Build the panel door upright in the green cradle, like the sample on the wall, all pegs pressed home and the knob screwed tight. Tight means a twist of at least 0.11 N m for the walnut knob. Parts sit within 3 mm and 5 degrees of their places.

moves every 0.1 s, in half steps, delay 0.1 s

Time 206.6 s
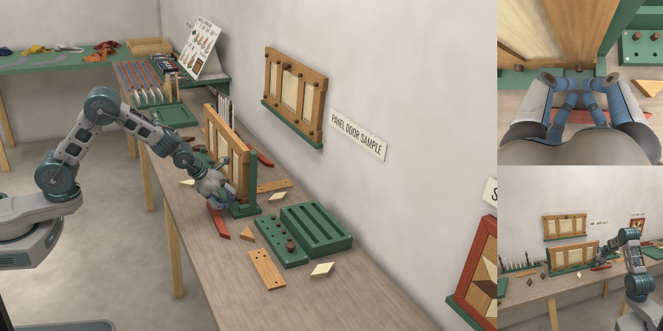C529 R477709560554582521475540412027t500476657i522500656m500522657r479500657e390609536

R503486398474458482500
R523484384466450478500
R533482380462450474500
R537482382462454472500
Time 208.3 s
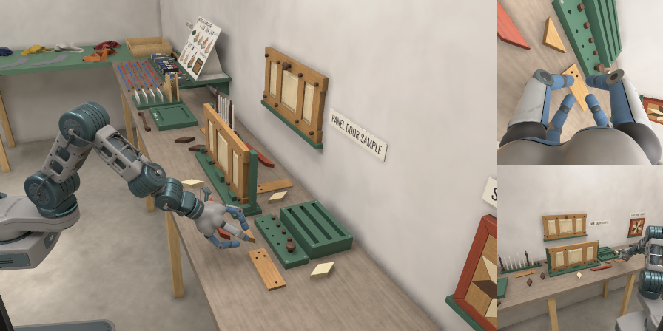C529 R491698499574565517549465420036t500472658i527500657m500527658r473500657e391607497

hold
hold
B504500505
B514500519
R504504502 B527501538
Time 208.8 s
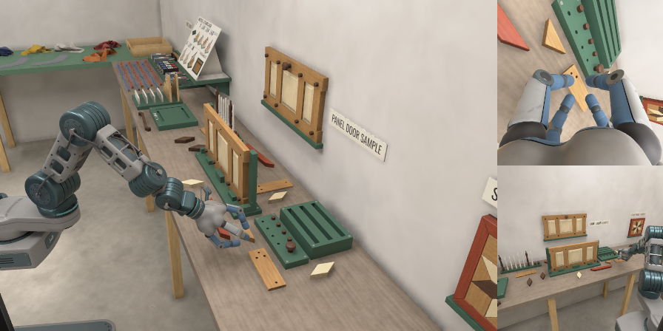C529 R492697501574565518550465420036t500472658i527500657m500527658r473500657e391607497

R506506506 B535502551
R503502508 B536502550
R498498502500500500500 B530501539
B517501521
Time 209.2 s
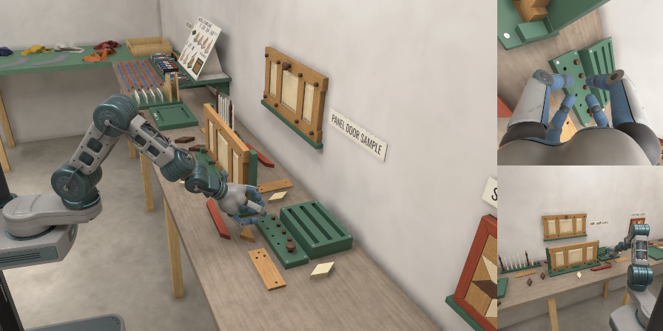C529 R506698534570565528561465429036t500472658i527500657m500527658r473500657e406607513

R497498493
R495494493
R499498496
hold
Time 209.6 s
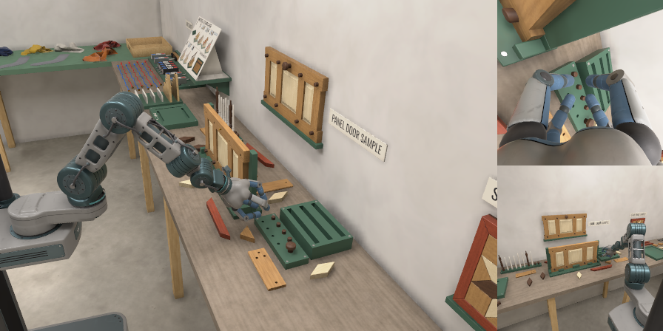C529 R507698537570565530563466430036t500472658i527500657m500527658r473500657e410607517

hold
hold
hold
hold
R500498500493492497500
